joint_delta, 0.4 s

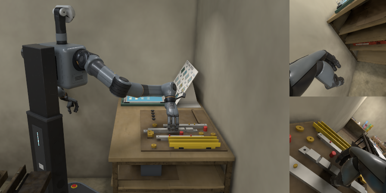R joints -23 71 5 100 46 -104 139, 293 -656 923, 0 0 -100, -75 -67 0, 45, tips 17 16 123, 26 78 124, 6 78 124, -15 78 121. L joints 21 85 -101 125 -37 -50 124, 291 261 788, 1 0 -100, -100 0 -1, 30, tips 17 -24 124, 26 -70 125, 6 -70 125, -13 -41 66. Torso joints 732. Base. Camera -1003 -1460 1597, 75 59 -31, 62 -78 1

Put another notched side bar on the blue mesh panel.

R513491477485489514503499t500500500i500500500m500500500r500500500 L500500500500500500500501t500500500i500500500m500500500r500500499 B500500500
